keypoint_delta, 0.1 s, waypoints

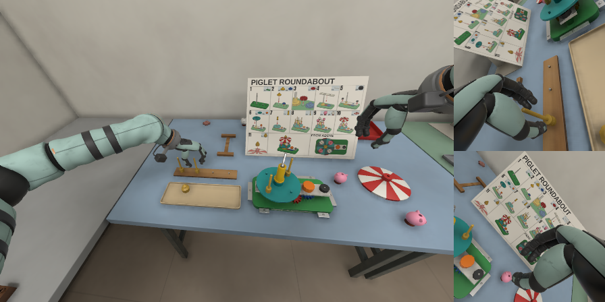R 285 217 269, 0 100 0, 2 1 100, 27, tips 13 19 104, 20 58 105, 5 58 105. L -134 412 405, -1 100 0, -89 0 -47, 28, tips 12 -19 105, 20 -60 105, 6 -60 105. Base. Head 11 26. Camera 471, -3 67 75, 100 5 0

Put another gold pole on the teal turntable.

R499501499501499497500499506t500500500i500500500 L500532499504501503496501499t500500500i500500500m500500500 B499501500
